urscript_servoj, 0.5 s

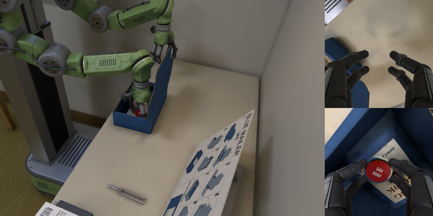R joints -17 -19 68 49 42 -122 -82, 468 -81 29, 0 0 -100, -78 63 0, 41, tips 19 -30 146, 18 27 146, -18 27 146, -18 -30 146. L joints 0 -22 71 68 60 -148 -64, 480 201 134, 9 0 -100, 56 83 5, 40, tips 18 28 146, 18 -28 146, -18 -28 146, -18 28 147. Torso joints 686. Base. Camera 755 -853 802, -18 72 -67, 95 30 6
servoj([-0.2925, -0.3274, 1.1897, 0.8600, 0.7375, -2.1337, -1.4301]) # right
rq_move(172) # right
set_thumb([0.019, -0.030, 0.146]) # right
set_index([0.018, 0.027, 0.146]) # right
set_middle([-0.018, 0.027, 0.146]) # right
set_ring([-0.018, -0.030, 0.146]) # right
servoj([0.0077, -0.3763, 1.2462, 1.1882, 1.0550, -2.5893, -1.1184]) # left
rq_move(174) # left
set_thumb([0.018, 0.028, 0.146]) # left
set_index([0.018, -0.028, 0.146]) # left
set_middle([-0.018, -0.028, 0.146]) # left
set_ring([-0.018, 0.028, 0.147]) # left
set_torso([0.686])
set_base([0.000, 0.000, 0.0000])

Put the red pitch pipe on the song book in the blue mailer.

servoj([-0.2931, -0.3270, 1.1882, 0.8598, 0.7363, -2.1320, -1.4304]) # right
rq_move(135) # right
set_thumb([0.019, -0.040, 0.146]) # right
set_index([0.018, 0.039, 0.146]) # right
set_middle([-0.018, 0.040, 0.146]) # right
set_ring([-0.018, -0.040, 0.146]) # right
servoj([0.0077, -0.3757, 1.2462, 1.1872, 1.0553, -2.5896, -1.1180]) # left
set_ring([-0.018, 0.028, 0.146]) # left
